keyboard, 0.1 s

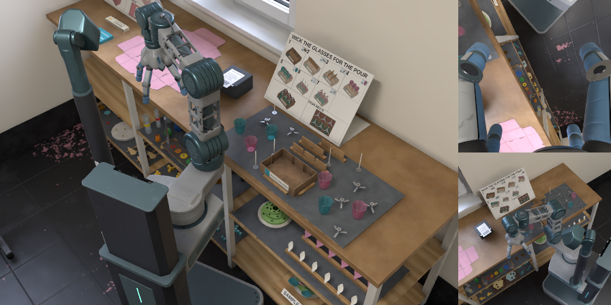R -275 1052 1411, 0 100 0, -89 0 46, 160, tips 0 -92 158, 92 0 158, 0 92 158, -92 0 158. Base. Camera 1385, -3 70 71, 100 4 0

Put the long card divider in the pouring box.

> d17 f7 s4 q1 x18 thumb 0 1 0 index -1 0 0 middle 0 -1 0 ring 1 0 0
